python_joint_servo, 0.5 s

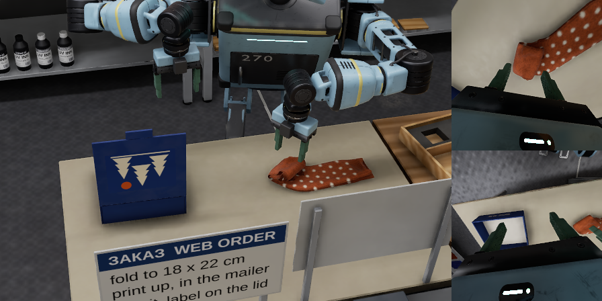R joints 149 60 -88 122 -66 103 -134, 402 -266 210, 1 1 -100, -33 94 0, 90. L joints 130 20 -92 97 -81 89 -138, 490 37 88, -3 -3 -100, 57 82 -4, 63. Torso joints 319. Base. Camera 1944 -115 1293, -77 -1 -64, -3 100 2
right.servo_j([2.592, 1.045, -1.537, 2.131, -1.151, 1.793, -2.341])
right.gripper.move(0.090)
left.servo_j([2.273, 0.346, -1.602, 1.699, -1.416, 1.545, -2.404])
left.gripper.move(0.063)
torso.move(0.319)
base.move(0.000, 0.000, 0.000)

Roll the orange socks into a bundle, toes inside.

right.servo_j([2.593, 1.046, -1.536, 2.131, -1.150, 1.794, -2.341])
left.servo_j([2.338, 0.216, -1.666, 1.717, -1.495, 1.624, -2.268])
